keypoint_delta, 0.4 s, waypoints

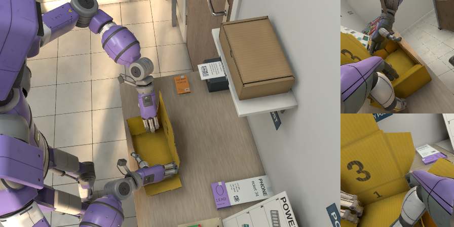R -73 1167 455, 2 61 80, 99 9 -10, 96, tips 24 -34 109, 18 128 109, 4 128 110, -13 122 111. L -109 1178 615, 1 100 0, -22 1 98, 55, tips 15 -20 124, 21 -89 126, 4 -92 125, -12 -82 122. Base. Camera 1214, -1 88 48, 100 2 0

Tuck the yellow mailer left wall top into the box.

R498504502504504497504499498t492508505i502495504m500497501r500500500 L500505501499498498497500507t500496500i500499500m500500500r500498500 B500500500
